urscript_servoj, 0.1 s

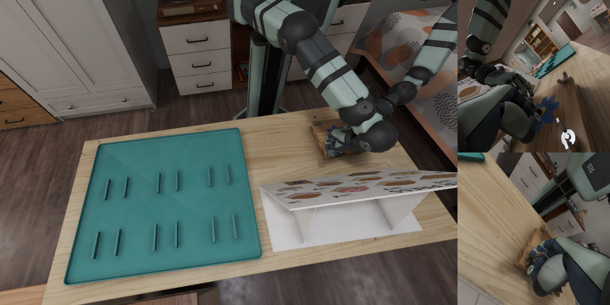R joints 103 -8 19 40 -6 -89 -145, 548 -53 56, 13 1 -99, -96 24 -12, 7, tips 17 37 67, 18 67 105, 3 45 105, -8 34 55. L joints 110 24 20 100 -37 -9 -74, 483 26 40, 2 -47 -88, -37 82 -44, 0, tips 18 -37 68, 14 -43 105, 5 -37 63, -9 -34 56. Torso joints 650. Base. Camera 797 -431 619, -51 10 -85, 25 97 -4
servoj([1.8036, -0.1391, 0.3269, 0.7054, -0.0993, -1.5537, -2.5346]) # right
rq_move(233) # right
set_thumb([0.017, 0.037, 0.067]) # right
set_index([0.018, 0.067, 0.105]) # right
set_middle([0.003, 0.045, 0.105]) # right
set_ring([-0.008, 0.034, 0.055]) # right
servoj([1.9254, 0.4192, 0.3491, 1.7537, -0.6524, -0.1490, -1.2932]) # left
rq_move(255) # left
set_thumb([0.018, -0.037, 0.068]) # left
set_index([0.014, -0.043, 0.105]) # left
set_middle([0.005, -0.037, 0.063]) # left
set_ring([-0.009, -0.034, 0.056]) # left
set_torso([0.650])
set_base([0.000, 0.000, 0.0000])

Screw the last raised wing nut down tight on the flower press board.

servoj([1.8614, -0.0035, 0.4561, 0.8889, -0.0103, -1.3667, -2.3631]) # right
rq_move(234) # right
set_thumb([0.018, 0.037, 0.068]) # right
servoj([1.9003, 0.4049, 0.3504, 1.7328, -0.6381, -0.1448, -1.2879]) # left
set_thumb([0.018, -0.038, 0.068]) # left
set_index([0.011, -0.050, 0.106]) # left
set_middle([0.005, -0.036, 0.063]) # left
set_ring([-0.009, -0.034, 0.055]) # left
set_base([0.000, 0.000, -0.0001])
